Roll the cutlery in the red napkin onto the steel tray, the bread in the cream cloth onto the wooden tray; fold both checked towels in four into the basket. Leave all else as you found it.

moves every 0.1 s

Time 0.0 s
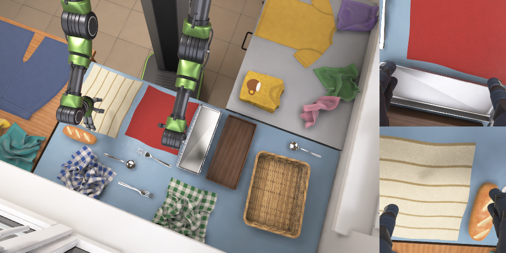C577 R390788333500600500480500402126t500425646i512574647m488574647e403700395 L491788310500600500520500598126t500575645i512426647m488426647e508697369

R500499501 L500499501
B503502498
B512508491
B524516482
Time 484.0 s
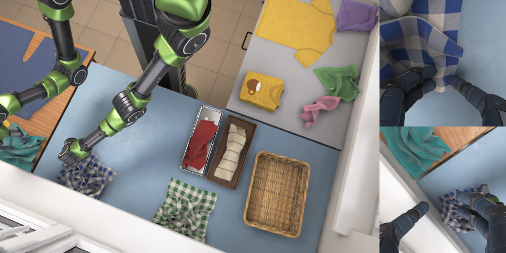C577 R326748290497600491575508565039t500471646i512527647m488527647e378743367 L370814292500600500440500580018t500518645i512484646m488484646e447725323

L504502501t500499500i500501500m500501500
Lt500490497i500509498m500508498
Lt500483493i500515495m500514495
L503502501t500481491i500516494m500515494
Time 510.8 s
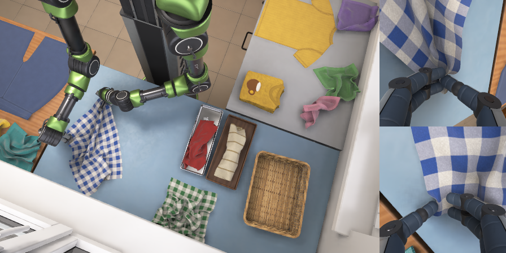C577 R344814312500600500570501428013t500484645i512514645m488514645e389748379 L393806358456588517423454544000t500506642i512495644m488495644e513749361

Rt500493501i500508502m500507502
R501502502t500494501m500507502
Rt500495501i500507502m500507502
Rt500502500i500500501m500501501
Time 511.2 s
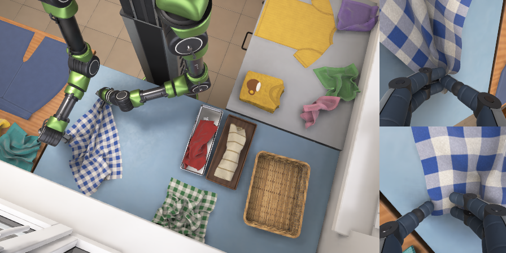C577 R344814312500600500570500428023t500478645i512518646m488518646e389748379 L393806358456588517423454544000t500506642i512495644m488495644e513749361

R501502501t500510497i500494499m500494499
Rt500517493i500488496m500488496
R501502501t500519492i500486495m500486495
Ri500488496m500488496
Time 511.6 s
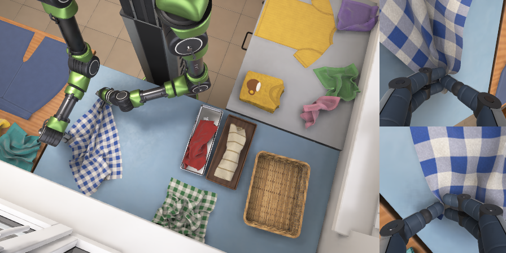C577 R344815312500600500570500428000t500493640i512508643m488509643e389748379 L393806358456588517423454544000t500506642i512495644m488495644e513749361

R501500501t500505499i500495499m500495499
R501500501t500500501i500498500m500498500
R501501500t500498502i500500501m500500501
R501502500t500497502i500501501m500501501
Rt500496503i500502502m500502502
Rt500496502i500503502m500503502
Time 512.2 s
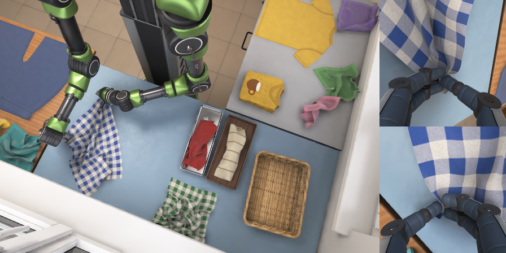C577 R344815312500600500570501428000t500491643i512507644m488508644e389747378 L393806358456588517423454544000t500506642i512495644m488495644e513749361

Rt500497502i500504502m500504502
Rt500497502
Rt500496502i500506502m500505502
R501502501
Ri500505502m500505502
R502502500t500499501i500502502m500502502
Rt500505499i500497500m500498500
Rt500511496i500493498m500493498
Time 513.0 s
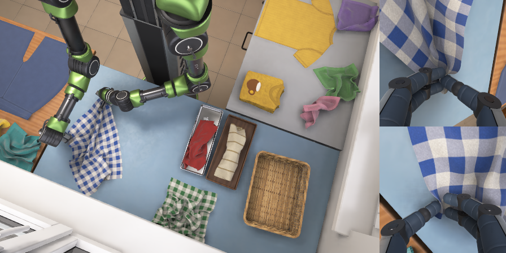C577 R344814312500600500570501428003t500489644i512509645m488509645e389747378 L393806358456588517423454544000t500506642i512495644m488495644e513749361

Rt500512495i500492497m500493497
Rt500511495i500492497m500492497
R501502501t500509496i500493498m500493498
Rt500514493i500490496m500490496
Rt500515492i500489495m500489495
R502502500i500489495m500489495
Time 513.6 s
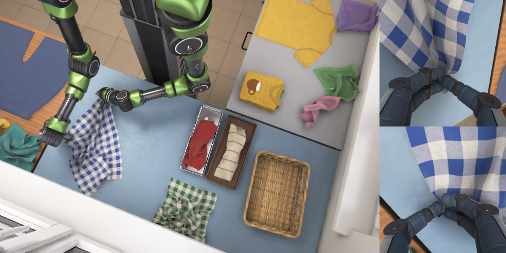C577 R345814312500600500570501428000t500493643i512506644m488507644e389747378 L393806358456588517423454544000t500506642i512495644m488495644e513749361

Rt500515492
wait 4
R501503501
hold
R501502501
hold
hold
L501499500499500500500
R502500500499500500500 L502498499
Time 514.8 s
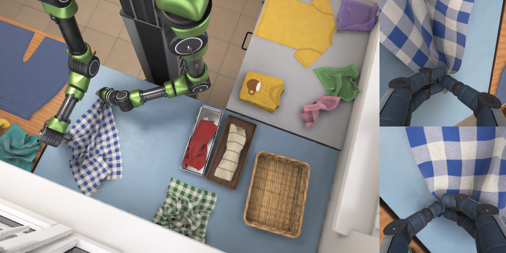C577 R345815311500600500570501428000t500493643i512506644m488507644e389747378 L393806358456588517423454544000t500506642i512495644m488495644e513749361

R503498500 L503496498497500499500
R504494499498501501500 L504494495495501498500
R504489498496501501500 L506491493492501498500
R505485498495502502500 L508488490491502497500
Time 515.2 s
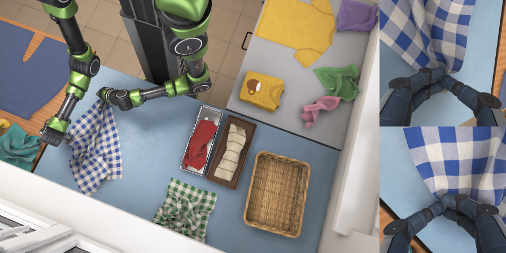C577 R346813311499600499569500428000t500493643i512506644m488507644e389748379 L394805357458590513423457547000t500506642i512495644m488495644e514749362

R506482497494502502500 L510486488489502496500
R507481497494502502500 L510485486488503496500
R507480496493503502500 L511484485486503496500
R506480495491503502500 L512484483485503496500
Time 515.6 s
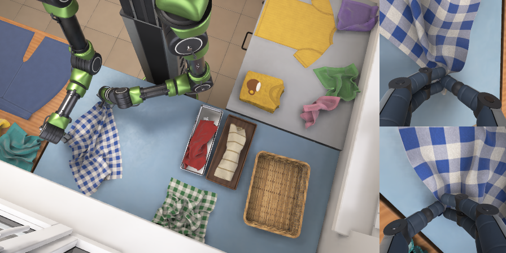C577 R347808310497600492567496426000t500493643i512506644m488507644e391748382 L397800352461592503423466554000t500506642i512495644m488495644e516748362

R506480494490504502500 L512483482485504496500
R507481494489505502500 L513483480485504497500
R507481493488505502500 L513483479484505497500
R506481492487505503500 L513483478484505497500
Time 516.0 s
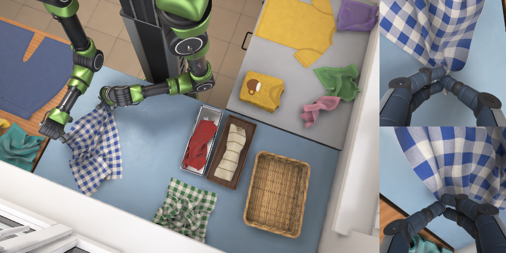C577 R349802307494598481564489424000t500493643i512506644m488507644e392749386 L401795346465593489424478562000t500506642i512496644m488495644e517748363

R506482492487505503500 L513483478484505497500
R506482492487506503500 L513483478484506497500m500511495
R506482492487506502500 L513483478484506498500i500511495
R506482492487506502500 L513483478483506498500
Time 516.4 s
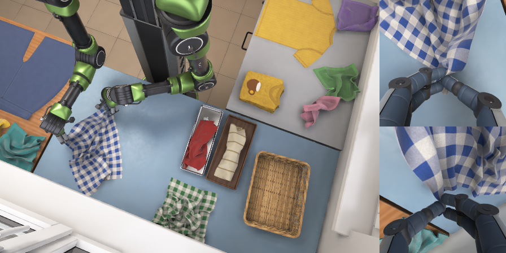C577 R351795304489594466559479422000t500493643i512506644m488507644e394749390 L405789337466590474429493570000t500506642i512496644m488495644e519748364

R506481492486505503500 L513483478483505497500
R507482492486505503500 L513483477483505497500
R507482493487505502500 L513482477484505497500
R506482492487506502500 L513483477484506497500
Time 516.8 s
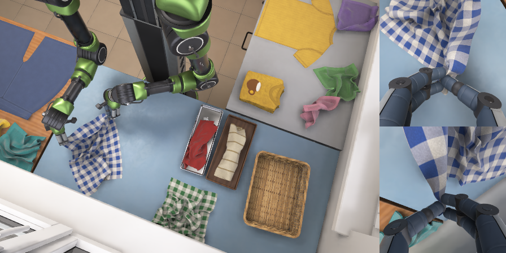C577 R353790301484587454556470423000t500493643i512506644m488507644e395750394 L409784330466585460433508574000t500506642i512496644m488495644e521747365

R506481492487506501500 L513483476484506496500
R507481492487506501500 L513483476484506496500
R507480492487506499500 L512483474485506495500
R507479492487506498500 L512482473485506494500
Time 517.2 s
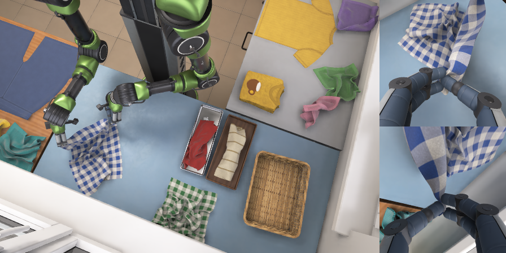C577 R354785298480581445551461424000t500493643i512506644m488507644e396750397 L413779322467580450438521575000t500506642i512496644m488495644e522747366

R507479492487507497500 L511482472485507493500
R507479492488507497500 L511482472485507492500
R507479492488507497500 L511482471485507492500
R507479492488506496500 L512483471485506492500
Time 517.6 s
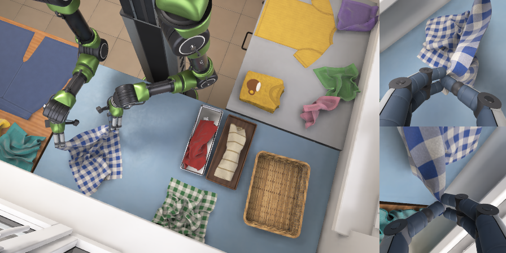C577 R356777295478573435543448427000t500493643i512506644m488507644e397750398 L416773312469573439447540575000t500506642i512496644m488495644e520747367

R508479492487506496500 L512483471485506492500
R508479492487506496500 L512482471485506492500
R508479491487507497500 L511482472485507492500
R507479491488507497500 L511482471485507492500
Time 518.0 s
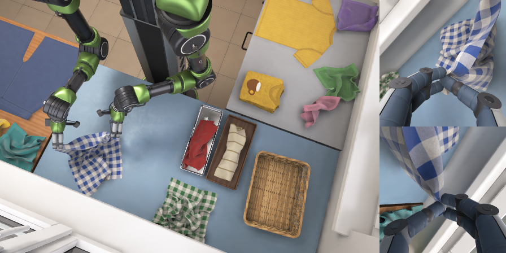C577 R358771292476565428537438431000t500493643i512506644m488507644e397750400 L419768303470566431455554571000t500506642i512496644m488495644e517748367

R507479491488506496500 L512483471485507492500
R507479492488506496500 L512483471485506492500
R508479492488506496500 L512483471485506492500
R508479492488506496500 L511482471485506492500
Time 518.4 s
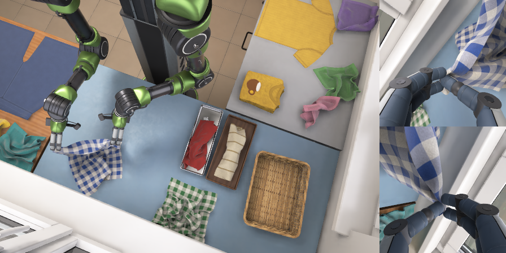C577 R361764288473556422529427438000t500493643i512506644m488507644e397750401 L423762293469556423466570563000t500506642i512496644m488495644e515748368

R508479491487506496500 L511482471486506492500
R508478491487506496500 L511482471486506492500
R508478491487506496500 L511481471486506492500
R509477491487506495500 L511480471486506492500
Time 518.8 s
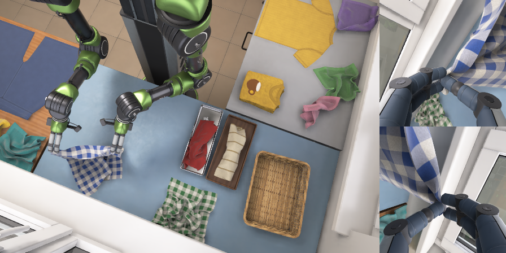C577 R363758285470547417523419446000t500493643i512506644m488507644e397750401 L426757284468547418476580555000t500506642i512497644m488495644e513748368

R510476492487505495500 L511478471486505492500
R511475492487504494500 L510476471486504493500
R512474492487503494500 L509475470486503493500
R512474491487503493500 L509474470486503493500
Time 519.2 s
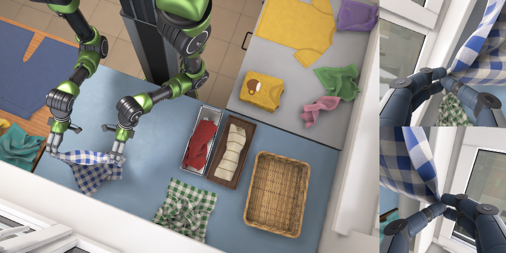C577 R366749282468536412514410458000t500493643i512506644m488507644e397750401 L429749273467536413486590542000t500506642i512497644m488495644e509749366

R512474491486503493500 L509474470486503493500
R512474491486503493500 L509473470486503493500
R513473491486503493500 L509474470486503493500
R513474492486503493500 L508474471486503493500
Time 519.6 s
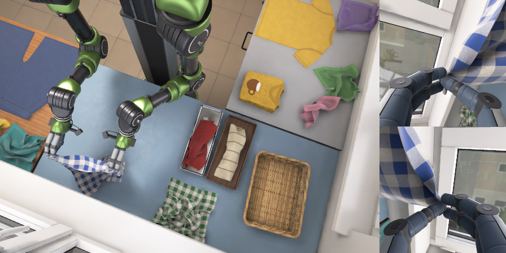C577 R369742279467527409507405470000t500493643i512506644m488507644e397750401 L432741265467527410493595530000t500506642i512497644m488495644e506749364

R512474492487503493500 L508475472487503493500
R511476492488503494500 L508476473488503493500
R510479493489503494500 L507479476489502494500
R508483495491502495500 L506483481491502495500
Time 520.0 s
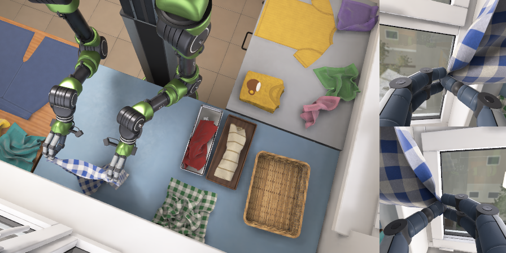C577 R373734276466517408499402483000t500494643i512506644m488507644e397750400 L434734256465517408501598518000t500506642i512497644m488495644e502750361

R506488497 L504488487493501497500
R504492498496501498500 L503491493
L502495497
hold
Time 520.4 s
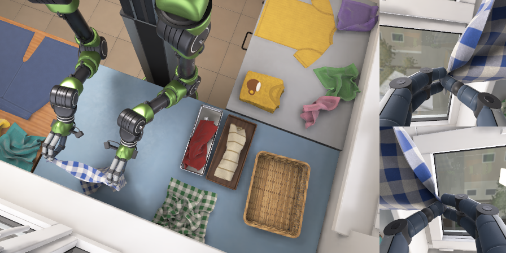C577 R374731275465513407495401488000t500494643i512506644m488507644e396750399 L435731252465512407504599512000t500506642i512497644m488495644e501750360

hold
hold
hold
hold
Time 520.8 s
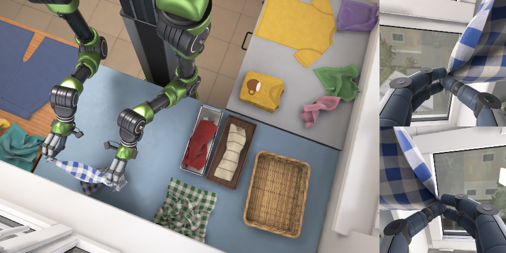C577 R374731275464512407495401488000t500494643i512506644m488507644e396750399 L435731252465512407504599512000t500506642i512497644m488495644e501750359

hold
L499500502
hold
hold
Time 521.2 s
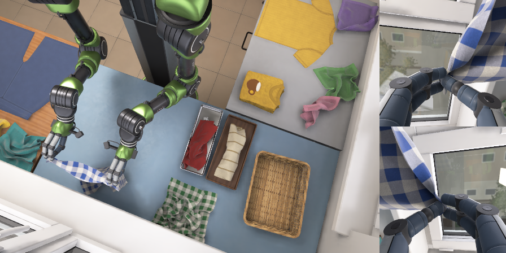C577 R374731275464512407495401488000t500494643i512506644m488507644e396750399 L435731252465512407504599512000t500506642i512497644m488495644e501750359

hold
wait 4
R501497501 L501497501
R501493501e500494500 L501493501e500494500
R501486501e500486500 L501486501e500486500
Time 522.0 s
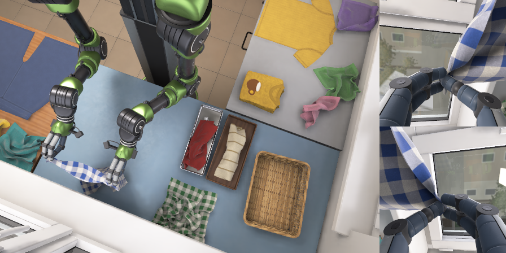C577 R374731275464512407495401488000t500494643i512506644m488507644e396749399 L435730252465512407504599512000t500506642i512497644m488495644e501749359

R500478501e500478500 L500478501e500478500
R500471502e500474499 L500471501e499474499
R500465502e500472497 L500465501e497472497
R500466501e500471497 L500466501e498471497
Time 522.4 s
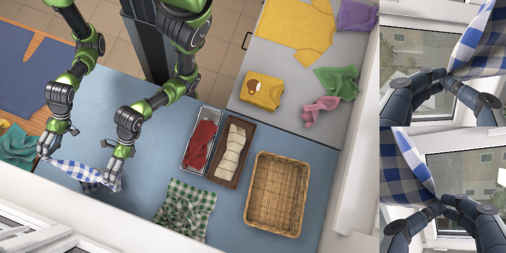C577 R374723275464512407495401489000t500494643i512506644m488507644e396742399 L435722252465512407504599512000t500506642i512497644m488495644e500742359

R501468501e500471498 L500468501e499471499
R501470501e500471499 L500470501e500471500
R501471501e500471500 L501470501e500471500
R500471501e500471500 L501470501e500471500
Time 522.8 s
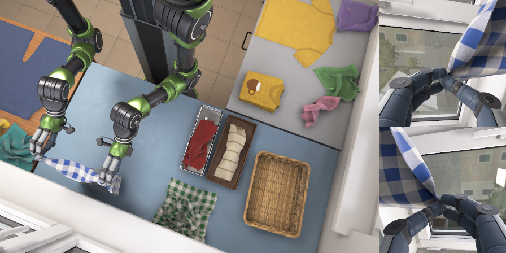C577 R374712275464512407495401488000t500494643i512506644m488507644e396733399 L435711252465512407504599512000t500506642i512497644m488495644e500733359

R500470501e500471499 L501470501e500471500
R500470501e500471500 L500471501e500471500
R500470501e500471500 L500471501e500471500
R501471501e500471500 L500471501e500471500
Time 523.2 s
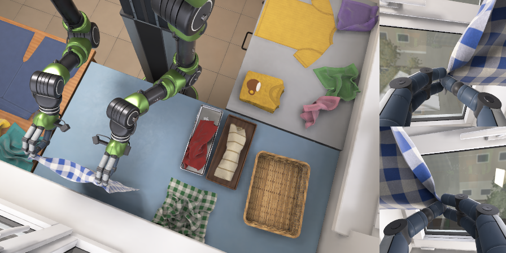C577 R374703275464512407495401488000t500494643i512506644m488507644e396724398 L435702252465512407504599512000t500506642i512497644m488495644e500724359

R501470501e500471500 L501470501e500471500
R501473501e500471501 L501472501e501471501
R500478501e500472504 L501477501e502472503
R500486501e500480504 Le502480503
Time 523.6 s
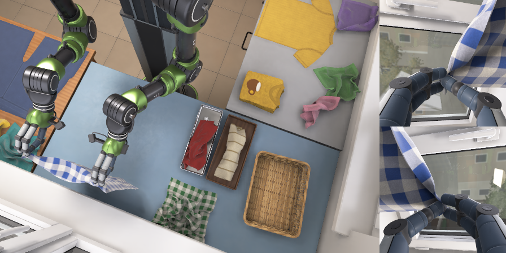C577 R374695275464512407495401488000t500494643i512506644m488507644e396715399 L435694252465512407504599512000t500506642i512497644m488495644e500715359

hold
L500497502
hold
L500498501
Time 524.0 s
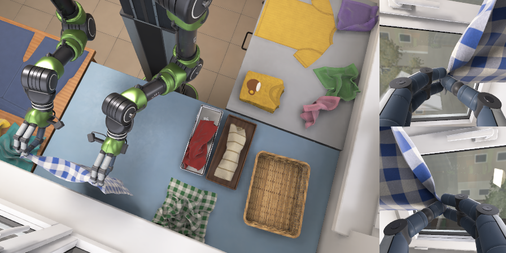C577 R374694275464512407495401488000t500494643i512506644m488507644e396712400 L435693252465512407504599512000t500506642i512497644m488495644e501712360

hold
hold
hold
hold
